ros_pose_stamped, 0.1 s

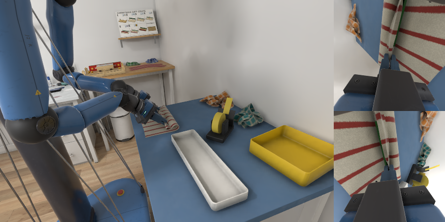R 391 -9 28, 74 4 -67, 67 2 74, 2. L 385 135 28, 74 2 -67, -67 -2 -74, 8. Base. Camera 275 -688 397, 18 89 -42, 97 -24 -10
right_pose: {position: {x: 0.3912, y: -0.0090, z: 0.0282}, orientation: {x: 0.633, y: 0.659, z: 0.294, w: 0.278}}
right_gripper: {position: 0.0025}
left_pose: {position: {x: 0.3854, y: 0.1348, z: 0.0280}, orientation: {x: -0.657, y: 0.637, z: -0.280, w: 0.290}}
left_gripper: {position: 0.0078}
base: {forward: 0.0000, left: 0.0000, turn_left: 0.000}

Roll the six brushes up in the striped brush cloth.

right_pose: {position: {x: 0.3911, y: -0.0090, z: 0.0289}, orientation: {x: 0.633, y: 0.659, z: 0.295, w: 0.278}}
right_gripper: {position: 0.0065}
left_pose: {position: {x: 0.3854, y: 0.1348, z: 0.0279}, orientation: {x: -0.657, y: 0.637, z: -0.280, w: 0.290}}
left_gripper: {position: 0.0064}
